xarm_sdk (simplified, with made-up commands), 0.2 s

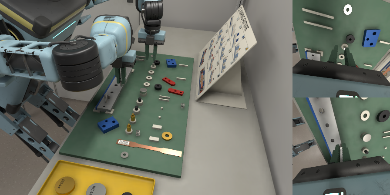R 391 -26 886, 1 -1 -100, 100 1 1, 9. L 463 195 883, 0 -1 -100, 100 1 0, 21. Base. Camera 633 -755 1385, -15 78 -61, 98 21 3
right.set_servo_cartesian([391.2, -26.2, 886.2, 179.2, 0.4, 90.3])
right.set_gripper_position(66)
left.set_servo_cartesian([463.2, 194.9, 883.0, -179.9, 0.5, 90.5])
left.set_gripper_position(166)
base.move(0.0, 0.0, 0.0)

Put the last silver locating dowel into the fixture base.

right.set_servo_cartesian([371.0, -52.4, 886.2, 179.5, 0.6, 90.3])
right.set_gripper_position(0)
left.set_servo_cartesian([476.2, 191.5, 882.0, -180.2, 0.5, 90.5])
base.move(-0.2, 0.2, 0.0)
